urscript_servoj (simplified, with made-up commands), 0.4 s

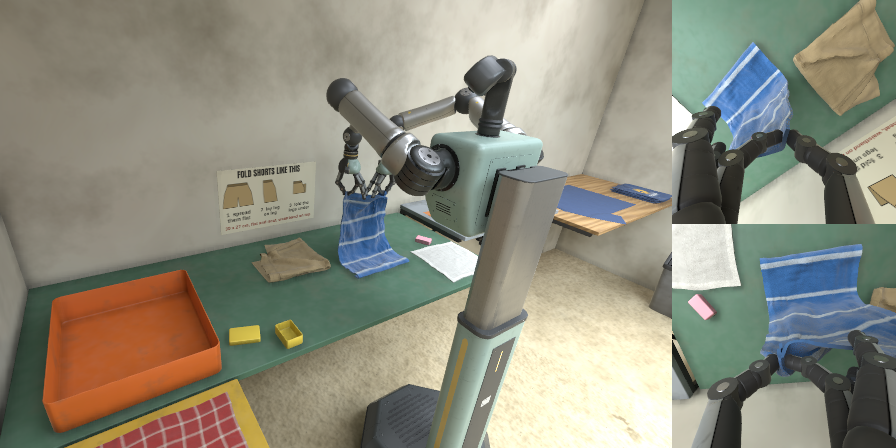R joints 118 14 -128 90 -59 27 74, 580 -96 300, 1 0 -100, 0 100 0, 2, tips 0 -13 143, 23 78 145, 0 7 143, -23 83 144. L joints 121 14 -128 90 -62 30 27, 579 108 324, 0 2 -100, 71 70 1, 0, tips 0 10 144, 23 -77 146, 0 -8 145, -23 -77 145. Torso joints 855. Base. Camera -595 946 830, 75 -51 -42, -53 -84 7
right: servoj([2.0604, 0.2444, -2.2271, 1.5656, -1.0369, 0.4670, 1.2962])
right: rq_move(251)
right: set_thumb([0.000, -0.013, 0.143])
right: set_index([0.023, 0.078, 0.145])
right: set_middle([0.000, 0.007, 0.143])
right: set_ring([-0.023, 0.083, 0.144])
left: servoj([2.1132, 0.2499, -2.2341, 1.5675, -1.0745, 0.5173, 0.4738])
left: rq_move(255)
left: set_thumb([0.000, 0.010, 0.144])
left: set_index([0.023, -0.077, 0.146])
left: set_middle([0.000, -0.008, 0.145])
left: set_ring([-0.023, -0.077, 0.145])
set_torso([0.855])
set_base([0.000, 0.000, 0.0000])

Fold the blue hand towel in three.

right: servoj([2.0507, 0.2342, -2.2352, 1.5372, -1.0342, 0.4783, 1.2803])
right: rq_move(255)
right: set_thumb([0.000, 0.007, 0.134])
right: set_middle([0.000, -0.018, 0.128])
right: set_ring([-0.023, 0.088, 0.140])
left: servoj([2.1026, 0.2369, -2.2423, 1.5374, -1.0727, 0.5285, 0.4591])
left: set_thumb([0.000, 0.001, 0.140])
left: set_middle([0.000, 0.005, 0.139])
left: set_ring([-0.023, -0.077, 0.146])
set_base([0.024, 0.001, 0.0001])
